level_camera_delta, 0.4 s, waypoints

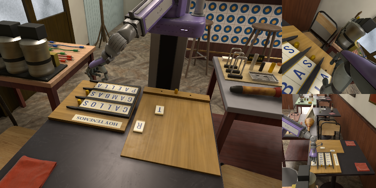R -207 478 808, 0 100 0, -98 0 20, 27, tips 17 17 109, 16 81 111, 6 39 93, -9 31 78, -18 32 69. Base. Camera 545, 2 57 82, 100 -3 0

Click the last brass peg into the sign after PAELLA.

R500500500500500500566t499473513i507521509m501566530r500500499l500500500 B500500500
